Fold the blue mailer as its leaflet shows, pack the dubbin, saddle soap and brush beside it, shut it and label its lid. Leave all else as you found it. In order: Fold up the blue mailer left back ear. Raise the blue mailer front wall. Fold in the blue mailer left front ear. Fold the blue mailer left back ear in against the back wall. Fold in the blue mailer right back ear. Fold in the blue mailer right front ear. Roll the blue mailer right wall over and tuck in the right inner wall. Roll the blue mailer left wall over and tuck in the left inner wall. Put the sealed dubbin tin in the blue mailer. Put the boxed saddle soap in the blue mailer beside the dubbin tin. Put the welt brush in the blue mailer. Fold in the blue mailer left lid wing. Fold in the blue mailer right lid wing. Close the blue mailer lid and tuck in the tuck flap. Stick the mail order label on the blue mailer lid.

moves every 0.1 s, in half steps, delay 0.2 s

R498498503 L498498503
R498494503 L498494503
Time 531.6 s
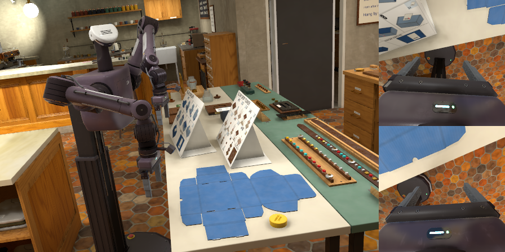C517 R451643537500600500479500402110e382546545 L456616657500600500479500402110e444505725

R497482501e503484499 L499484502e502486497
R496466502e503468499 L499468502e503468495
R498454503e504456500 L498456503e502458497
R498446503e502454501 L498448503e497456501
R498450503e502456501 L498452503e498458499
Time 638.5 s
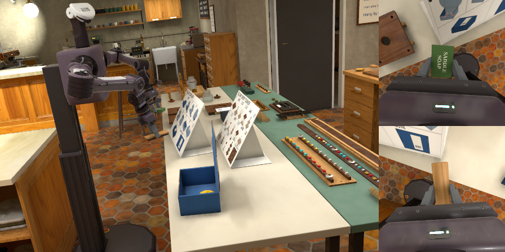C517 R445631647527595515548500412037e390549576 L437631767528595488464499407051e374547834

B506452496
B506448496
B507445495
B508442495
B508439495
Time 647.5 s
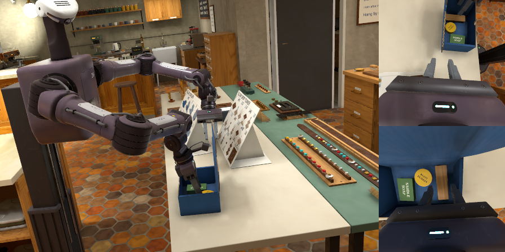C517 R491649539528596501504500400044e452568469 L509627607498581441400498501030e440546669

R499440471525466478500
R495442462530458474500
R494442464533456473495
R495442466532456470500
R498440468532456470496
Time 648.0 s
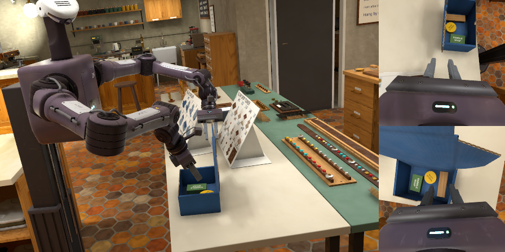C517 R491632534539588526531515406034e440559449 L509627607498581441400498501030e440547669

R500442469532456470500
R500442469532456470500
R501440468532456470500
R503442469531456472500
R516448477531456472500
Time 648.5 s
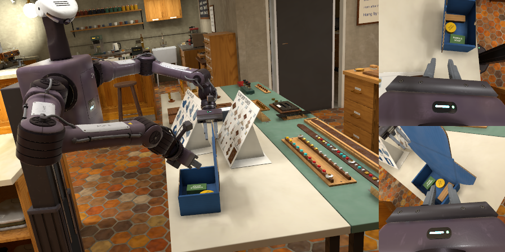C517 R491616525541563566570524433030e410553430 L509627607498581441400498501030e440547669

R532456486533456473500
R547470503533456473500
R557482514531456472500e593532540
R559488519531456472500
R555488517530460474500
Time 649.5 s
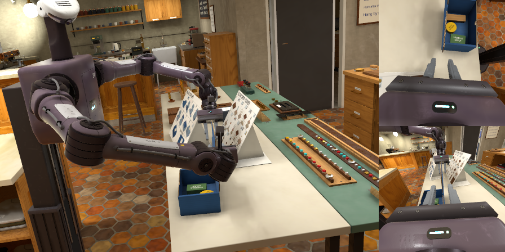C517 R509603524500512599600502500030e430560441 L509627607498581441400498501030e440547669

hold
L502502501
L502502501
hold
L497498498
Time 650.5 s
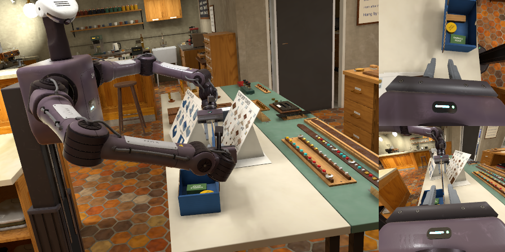C517 R509604525501512599600502499030e431561442 L510629605498581441400498501030e441548668

R498502538500500500470 L498518468501500498470
R495498520 L498508485
L497500493
hold
hold
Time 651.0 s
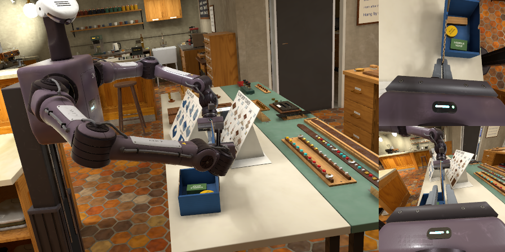C517 R509605534500512599600503499013e433563444 L509633597498581442400498501002e443550666

hold
R498500499499500497500 L497498501
R493500500500500484500
R488500500501500468500
R481502500501500449500
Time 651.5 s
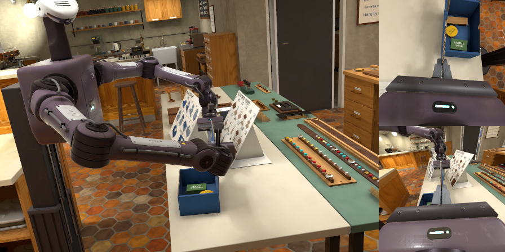C517 R509605534501512599600500499002e433563444 L509633597498581442400498501002e443550666

R478504498502500436500
R479506499501500440500
R484506500501500452500
R488506500500500458500
R488508500500500458500e502498501
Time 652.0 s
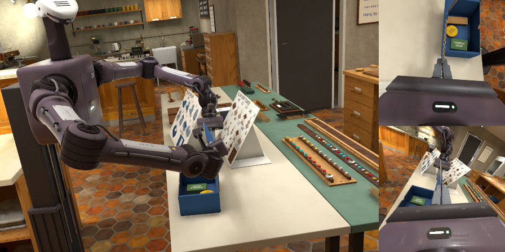C517 R505606534506511599589454499002e429562440 L509633597499581442400499501002e443550666

R486512501501500444500e500498500
R482516499500500430500
R485516498501500437500
R491512499500500453500
R493510500499500460500
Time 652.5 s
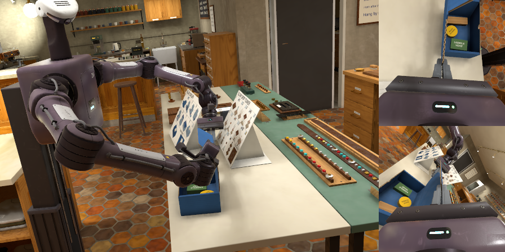C517 R501609534511506599556417499002e427561439 L509633597499581442400499501002e443550666

R494512499500500458500
R494516499499500443500
R496520500500500430500
R497522501502500424500
R500522500501500426500
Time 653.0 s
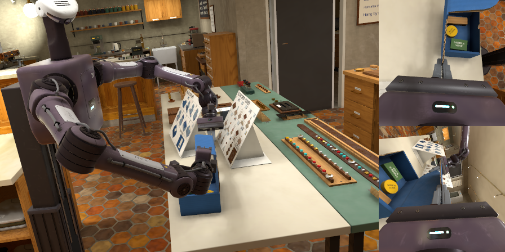C517 R500613534512501599512401500002e427564440 L509633597499581442400499501002e443550666

R502520501499502432500
R504516500500502439500
R502510501501500461500
hold
R494492499500500523500
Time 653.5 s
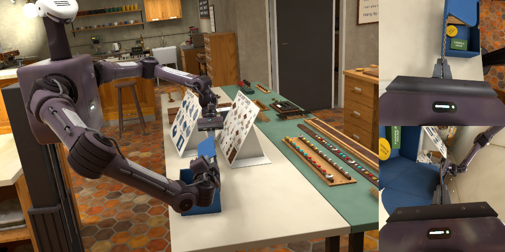C517 R501618534511494599452412500002e431570445 L509633597499581442400499501002e443550666

R491482499498500553528e495478485
R491478499499500567500e492476483
R493476500501500571500e489480484
R496476500501500568500
R499478497499500563500
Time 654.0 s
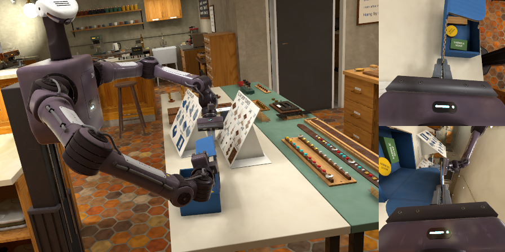C517 R500615534512498599487401500010e430566443 L509633597498581442400498501002e443550666

R499480483498500553500
R497484463498500541500
R496482441499500539500
R498482426497502543500
R507494431481512547500
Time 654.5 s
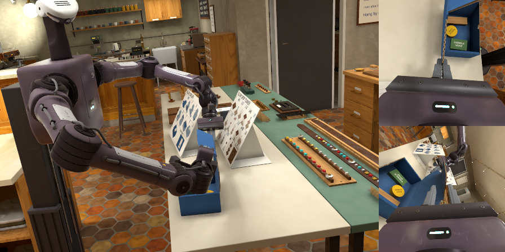C517 R500610529512505599538408500030e425562438 L509633597498581442400498501002e443550666

R515506448464520548500
R518516459454524549500
R517522464453524551500
R517528468453524551500
R514536473451524550500
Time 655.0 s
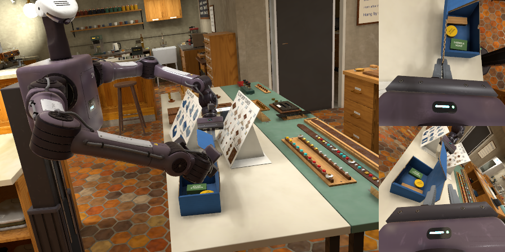C517 R504612512519541589579440511030e418549432 L509633597498581442400498501002e443550666

R511544481451524550500e564470534
R509546489451524550500e579468551 L497498501
R509548494451524550500e592472565
R506544494456522546500e590480576 Le506496494
R502526497473514528500
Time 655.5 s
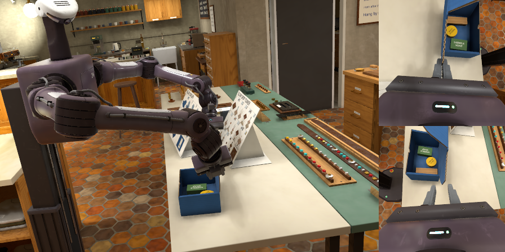C517 R507622507508579561598484507030e430542438 L509633597498581442400498501002e443550666

hold
R494502499497502501500
hold
hold
hold
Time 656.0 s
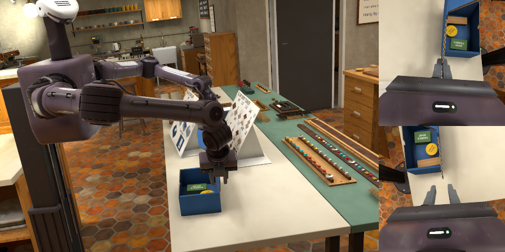C517 R508628506499588547600502499030e441540448 L509633597498581442400498501002e443550666

hold
hold
R500498500 L495496501
hold
L497496501
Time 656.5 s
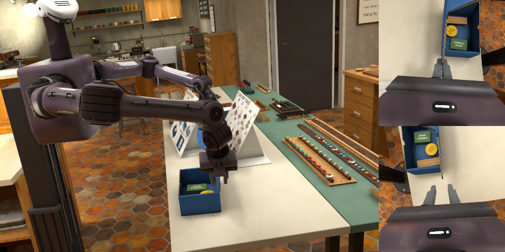C517 R509628506499588547600502499030e441540448 L509633597498581442400498501002e443550666

hold
hold
R498516527501496498500
R497530552501494498482
R496528549
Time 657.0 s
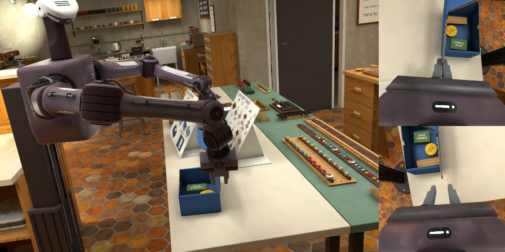C517 R509628507499588547600502499030e442540448 L509633597498581442400498501002e443549666

R498518534500498500470
R498508515
R496502502
hold
hold
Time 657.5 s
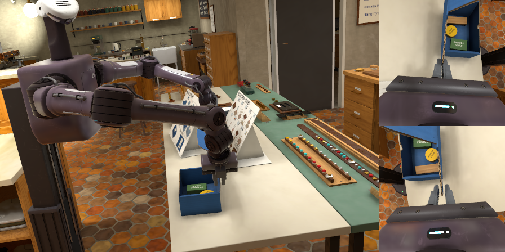C517 R509634517497588547600502502007e446543453 L509633597498581442400498501002e443550666

hold
R496498500500502500500 L496498500499498502500
R491498499500512500500 L491498499499488502500
R486498501501524498500 L484498500500476500500
R477498503501540498500 L474498496500460500500
R471498506500554500500e460514462 L466496494500446500500
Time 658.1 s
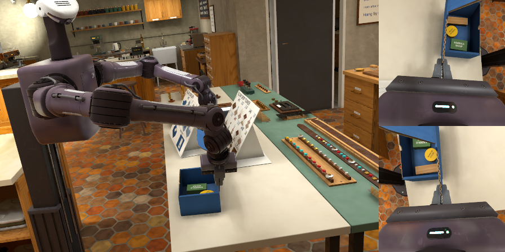C517 R509634516499588547600502498002e445544452 L509633597500581442400498497002e442550667

R469498509500560500500e464512467 L467496489497440501500
R469498512500562500500e469512474 L469498486497438501500
R472500516500564500500e482514487 L472498481499436502500
R475500518500564500500e495510497 L474498477500436500500
R478500521500564500500e509512508 L477498477500436500500
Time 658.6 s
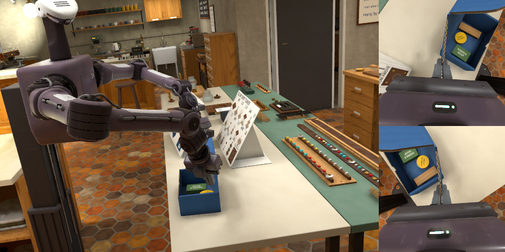C517 R502633518522589541587501451002e434547442 L501633595528582450413499450002e427553678

R480500525500564500500e525510520 L479498473497436501500
R483500527499562497500 L482500472498438499500
R483504527500562496500 L483504471499438497500e563526454
R486504527501558494500 L485504470497440493500e571532438
R487506525502554489500 L487504471497446489500
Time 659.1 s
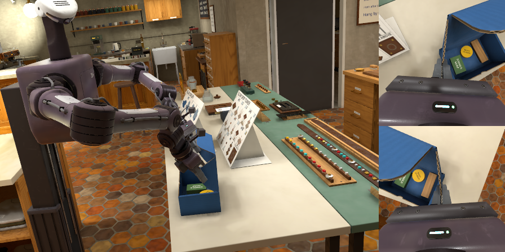C517 R496633524542589520543500410002e437550445 L495633589553582476459500409002e431557675

R486510522503546483500 L488508474497454482500
R485512517504538479500 L487510478497464477500e520578437
R484514511504522474500e511536528 L484512483497478475500e506544471
R484518507503508472500e488542500 L482516491497490470500e520472491
R485518502502502471500e486526489 L482516496500498469500e550422479
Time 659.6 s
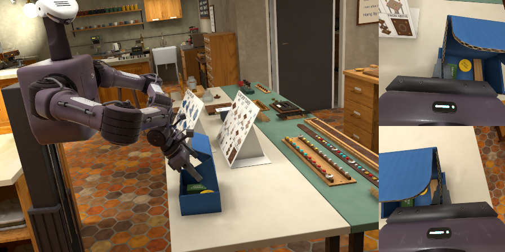C517 R493635530558582498496500400002e449557460 L492635582568573503505499400002e444572656

R486518501502500471500e504486498 L485516498501502472500e569412448
R488520500501498472500e528448524 L489518498501504472500e566430426
R489520498498494473500e551424562 L492518502503508472500e556448415
R491520495495488474500e560424597 L491518506505510473500e544464408
R495518492495490478500 L496514507505512477500
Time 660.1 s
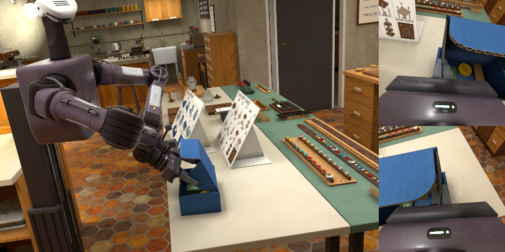C517 R490640531578562497493504400002e450558461 L488640581586551506508497400002e456560646

R497512493495492485528 L497508505505510484500
R498506496497494493500 L497502501502504492500
hold
R498502499500500500500
hold
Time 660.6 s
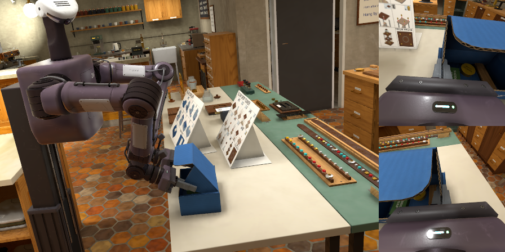C517 R489644530588547501501500400002e460546481 L487644583594535500500500400002e462555629

hold
hold
R478494498500500507500
R450490498500500516500
R443490494499500525500
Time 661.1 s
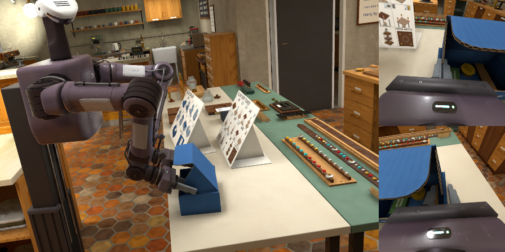C517 R488644530588547501501500400030e461546481 L487644583594535500500500400002e462555629

R456492492499500532500
R470492491499500532500
R477492491501500526500 L498500499
R481492493500500523500
R487486483499490521540
